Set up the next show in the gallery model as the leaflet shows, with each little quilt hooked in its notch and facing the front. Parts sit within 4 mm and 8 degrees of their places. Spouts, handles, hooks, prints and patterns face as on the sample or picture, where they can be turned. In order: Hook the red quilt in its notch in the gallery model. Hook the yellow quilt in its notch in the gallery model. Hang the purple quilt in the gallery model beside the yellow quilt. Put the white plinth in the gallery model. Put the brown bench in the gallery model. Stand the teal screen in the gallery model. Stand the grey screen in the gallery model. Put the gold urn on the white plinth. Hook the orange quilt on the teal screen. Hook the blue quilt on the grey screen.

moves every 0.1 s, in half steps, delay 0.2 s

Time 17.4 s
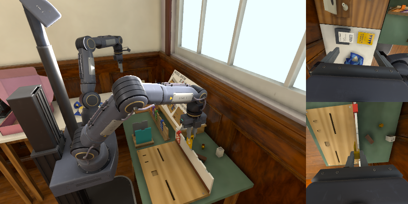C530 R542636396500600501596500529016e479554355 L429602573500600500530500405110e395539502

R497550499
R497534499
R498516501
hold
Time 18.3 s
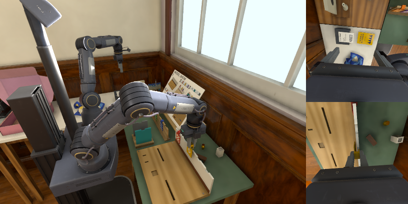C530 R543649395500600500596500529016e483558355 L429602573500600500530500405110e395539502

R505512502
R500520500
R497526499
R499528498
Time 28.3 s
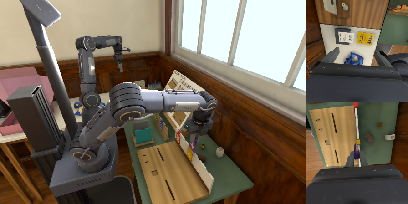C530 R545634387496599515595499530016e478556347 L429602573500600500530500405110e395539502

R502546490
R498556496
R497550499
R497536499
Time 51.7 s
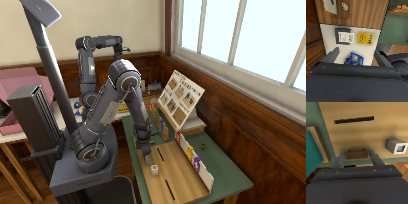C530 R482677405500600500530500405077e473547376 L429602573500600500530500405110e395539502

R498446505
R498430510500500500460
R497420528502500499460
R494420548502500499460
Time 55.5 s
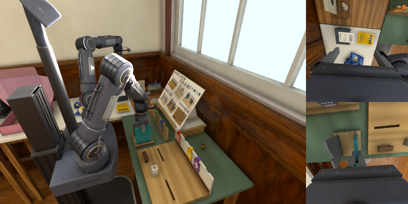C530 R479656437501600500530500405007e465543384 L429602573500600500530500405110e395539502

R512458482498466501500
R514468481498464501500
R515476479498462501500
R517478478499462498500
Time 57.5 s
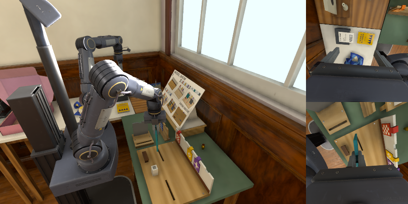C530 R500645415505600498600495505007e465543359 L429602573500600500530500405110e395539502

R511536485499468498500
R508540488501476497500
R503538492502486499500
R500530496
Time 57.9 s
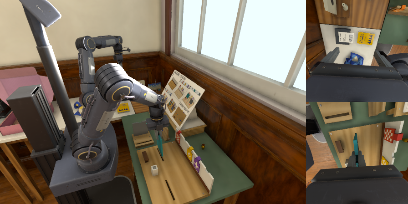C530 R503652412506600499596495527007e469545358 L429602573500600500530500405110e395539502

R499518498
hold
hold
hold
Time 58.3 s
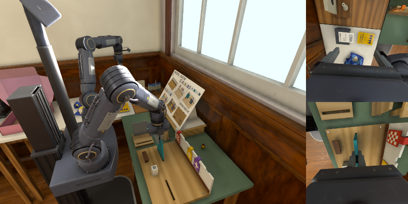C530 R503657411506600500595495530007e471547359 L429602573500600500530500405110e395539502

R499500498499500498500
R501502497
R499504498499500498500
R499504498
R497504499
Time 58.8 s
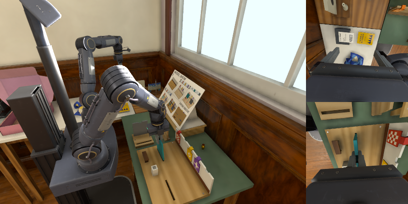C530 R503657411506600499595494530007e471547360 L429602573500600500530500405110e395539502

R495502498
R493502499
R494502502
R499502503
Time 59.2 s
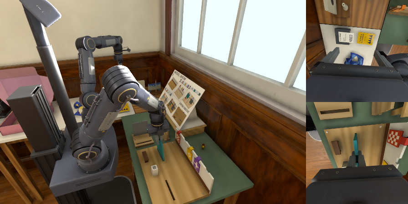C530 R503658411507600499595494529007e472547360 L429602573500600500530500405110e395539502

R504504500500500504500
R506506498501500508500
R506506498501500508500
R505506496503498507500
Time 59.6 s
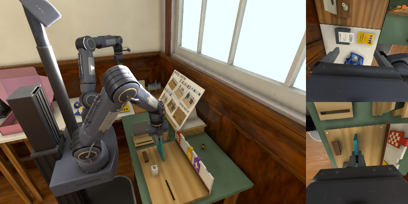C530 R503658412506600499595495529007e473547361 L429602573500600500530500405110e395539502

R503506497
R501506497501500502500
R499506498
R499506498
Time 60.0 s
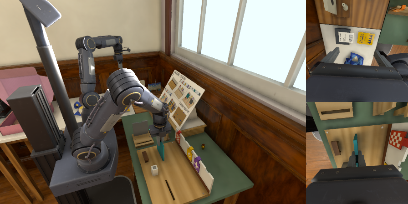C530 R504660412500600500595500530007e476550360 L429602573500600500530500405110e395539502

R499504498
hold
hold
R499500498500500500513
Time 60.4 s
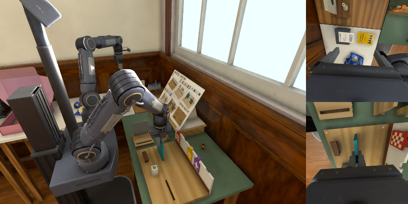C530 R504661412500600500595500530007e476550360 L429602573500600500530500405110e395539502

hold
hold
hold
hold
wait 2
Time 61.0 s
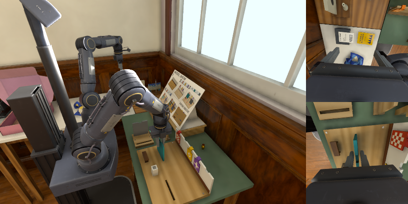C530 R504662412500600500595500530020e477550361 L429602573500600500530500405110e395539502

hold
hold
hold
hold
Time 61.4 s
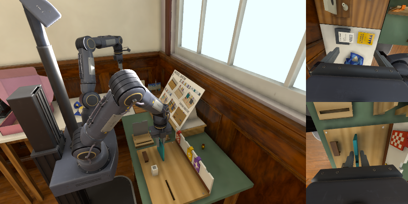C530 R504662412500600500595500530020e477550361 L429602573500600500530500405110e395539502

hold
hold
hold
R497482499
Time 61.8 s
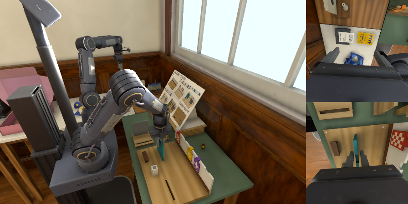C530 R504662412500600500595500530020e476550361 L429602573500600500530500405110e395539502

R497464499
R496444502500502500500
R494434507500508500503
R487438516500520500500
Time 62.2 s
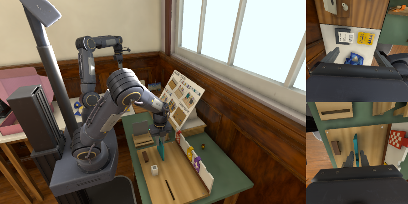C530 R504658412500600500595500530020e474549360 L429602573500600500530500405110e395539502

R479456526500530500500
R477470532500536500500
R478480531500538500500
R478484531500538500500
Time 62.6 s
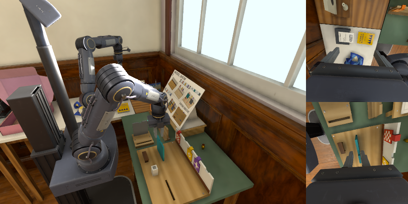C530 R502646415500600500599500517023e468545359 L429602573500600500530500405110e395539502

R475486532500538500500
R472488536500538500500
R473490538500540500500
R471492539500540500500
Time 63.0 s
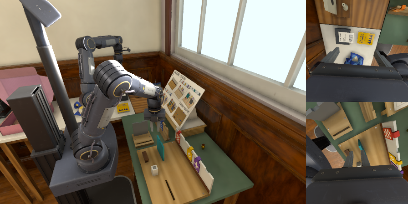C530 R497643422500600500599500489023e466543363 L429602573500600500530500405110e395539502

R469494539500538500500
R470494541500538500500
R470496541502538499500
R470498541502540499500
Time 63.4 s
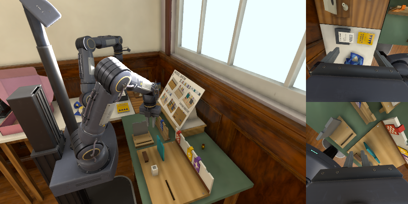C530 R490641432500600499591499459023e465542370 L429602573500600500530500405110e395539502

R470500541500540500500
R471502539500538500500
R473502538500538500500
R474504535502538499500
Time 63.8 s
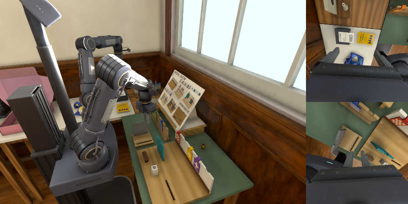C530 R484641441500600499576499435023e465542378 L429602573500600500530500405110e395539502

R474506535502538499500
R473508533500540500500
R475512532501540502500e501508534
R475520532503536501500
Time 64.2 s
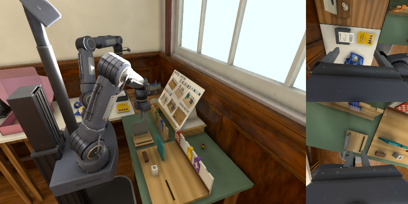C530 R479642449501600499554499416023e463542386 L429602573500600500530500405110e395539502

R477528532502532499500
R482532523500522500500
R489532511500510500500
R496520502
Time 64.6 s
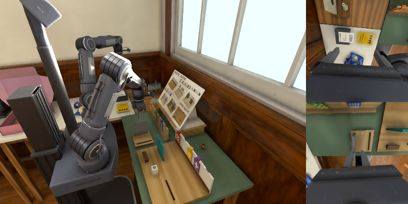C530 R474647456500600500532500405023e463544393 L429602573500600500530500405110e395539502

hold
R498500496
hold
R499500498
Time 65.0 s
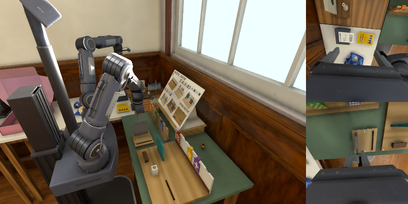C530 R473651457500600499530499405023e463545395 L429602573500600500530500405110e395539502

R499510498
R499522498
R498534496
R498542496502502499492
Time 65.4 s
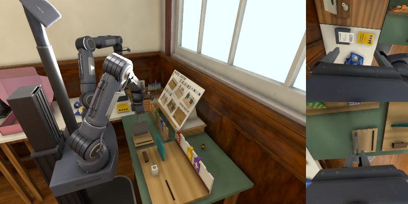C530 R473653457500600500530500405023e464545396 L429602573500600500530500405110e395539502

R498538496
R498528496
R498514496
R499504498
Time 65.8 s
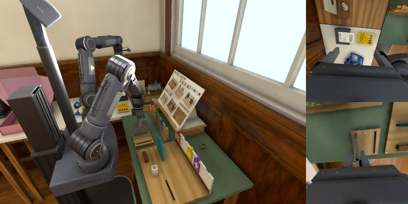C530 R473661457500600500529500404015e466548400 L429602573500600500530500405110e395539502

hold
R499498498501500502494
hold
R499498498500500500497
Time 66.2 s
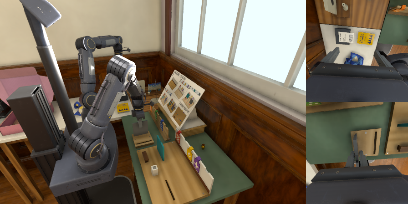C530 R473662457500600500529500404009e466548401 L429602573500600500530500405110e395539502

hold
hold
hold
R498488496
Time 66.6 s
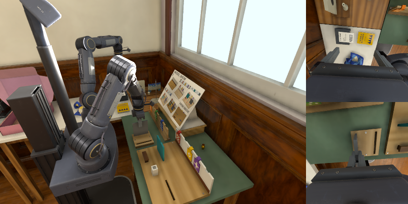C530 R473661457500600500529500404007e466548401 L429602573500600500530500405110e395539502

R499474498
R499458498
R498444496
R501424491500502500500
R506412482500506500500
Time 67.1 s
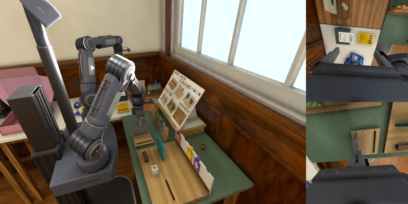C530 R473657457500600500529500404007e465547398 L429602573500600500530500405110e395539502

R515412459502518499500
R521428437503528501500
R524446429501534502500
R525460426500538500500
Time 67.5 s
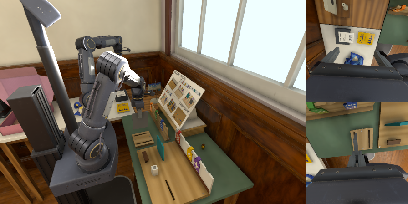C530 R475640453500600501523501403007e460541387 L429602573500600500530500405110e395539502

R527472425500538500500
R529476420500538500500
R529482416501538502500
R530486413503538501500
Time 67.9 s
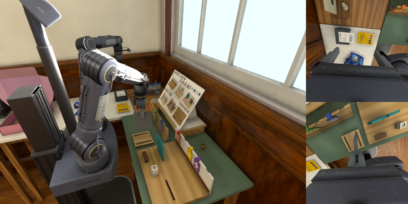C530 R481631438500600502497502400007e454537372 L429602573500600500530500405110e395539502

R533490408502538499500
R534492405500538500500
R535498403500538500500
R535502405502536499500
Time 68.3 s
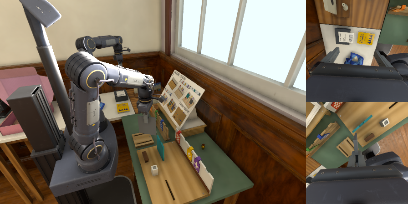C530 R487628420500600504470503405007e447536359 L429602573500600500530500405110e395539502

R533506403502538499500
R534510405500538500500
R534514407500538500500
R533518410499536498500
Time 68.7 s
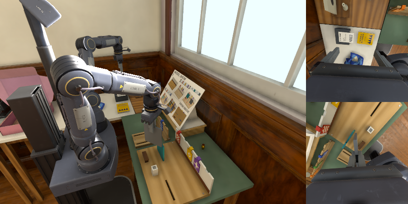C530 R496629398501600505442504419007e441537350 L429602573500600500530500405110e395539502

R531522411501538497500
R528526418502538499500
R528530423502538499500
R526536428499538498500
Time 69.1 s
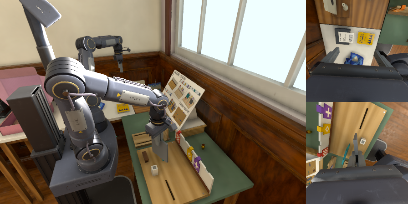C530 R503632382502600505425505435007e439537348 L429602573500600500530500405110e395539502

R526548428499536498500
R525560431499534498500
R519568446501526497500
R509568466499516498500
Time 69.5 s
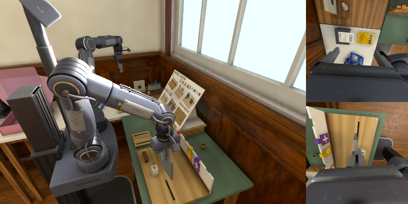C530 R509640366504600505410506458007e444537349 L429602573500600500530500405110e395539502

R503554481500508500500
R501534493
R499516498
hold
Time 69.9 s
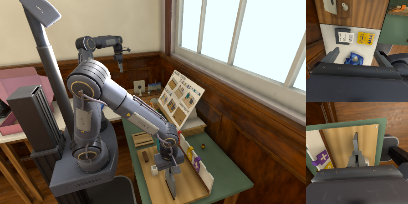C530 R512654358505600504405506470007e454540352 L429602573500600500530500405110e395539502

hold
hold
R498500501
R497504503
R497506503
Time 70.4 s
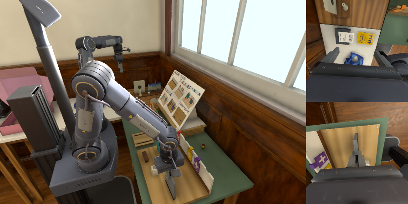C530 R512656358505600504405506471007e456540352 L429602573500600500530500405110e395539502

R498506501
R495504498
R492502497
R493500494
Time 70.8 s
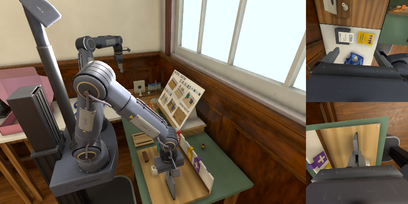C530 R512658359505600504405506470007e457541352 L429602573500600500530500405110e395539502

R499500494
R502504495
R504504500497500503500
R505506502496500506500
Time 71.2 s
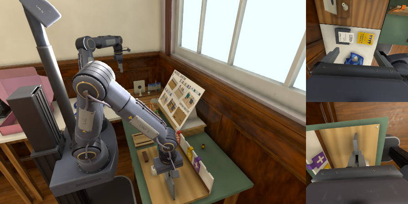C530 R511658358505600504405506470007e456541352 L429602573500600500530500405110e395539502

R504506505494500507500
R502506506495500504500
R501506502497500503500
R500506500
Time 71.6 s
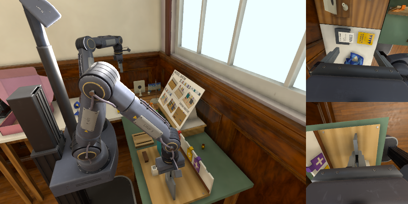C530 R512659359502600502405502470007e460542354 L429602573500600500530500405110e395539502

R499508498
R497508499
hold
hold
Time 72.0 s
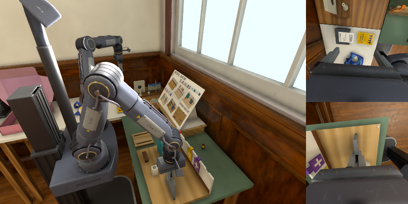C530 R513661359500600501405500470007e462543355 L429602573500600500530500405110e395539502

R497500499500500500513
hold
hold
hold
hold
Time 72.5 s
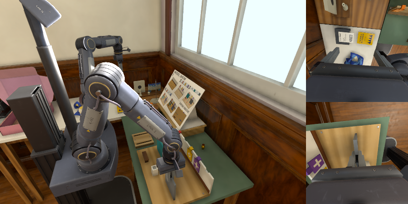C530 R513662359500600501405500470007e462543355 L429602573500600500530500405110e395539502

hold
R500484500
R500466500
R500444500
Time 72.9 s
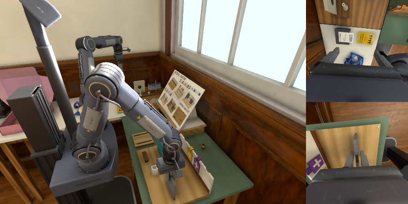C530 R512661359500600501405500470020e463543355 L429602573500600500530500405110e395539502

R505432507500500500519
R524432525
R542442547
R558458564
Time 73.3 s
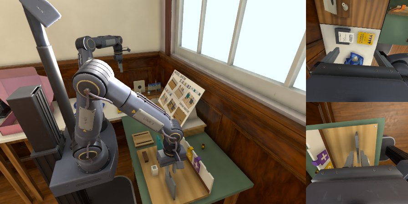C530 R515648361500600501405500470021e455540354 L429602573500600500530500405110e395539502

R566472574
R570486579
R570496579
R571504581
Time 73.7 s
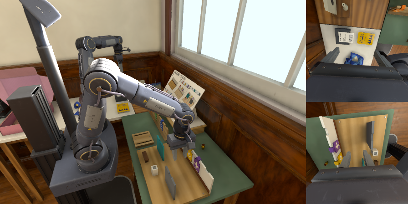C530 R526642374500600500405500470039e460541359 L429602573500600500530500405110e395539502

R570508577
R570514579
R570518579
R570526577
